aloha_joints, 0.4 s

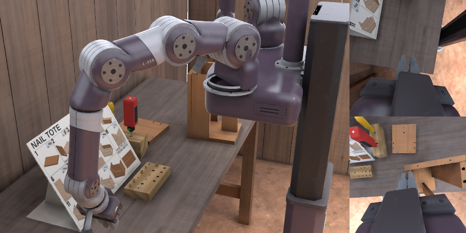R joints 50 22 43 111 -61 -24 8, 335 -388 1062, 44 3 -90, 7 -100 0, 6. L joints 50 81 8 84 -145 -37 7, 314 370 889, 1 -52 -85, -100 0 -1, 13. Torso joints 924. Base. Camera -205 1259 1663, 33 -85 -42, -93 -36 0
[0.868, 1.407, 0.131, 1.467, -2.538, -0.654, 0.121, 0.13, 0.869, 0.388, 0.744, 1.943, -1.058, -0.422, 0.134, 0.07, 0.924, 0.000, 0.000, 0.000]

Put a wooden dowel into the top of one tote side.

[0.868, 1.406, 0.131, 1.468, -2.538, -0.654, 0.121, 0.13, 0.865, 0.397, 0.731, 1.946, -1.070, -0.411, 0.151, 0.23, 0.924, 0.000, 0.000, 0.000]
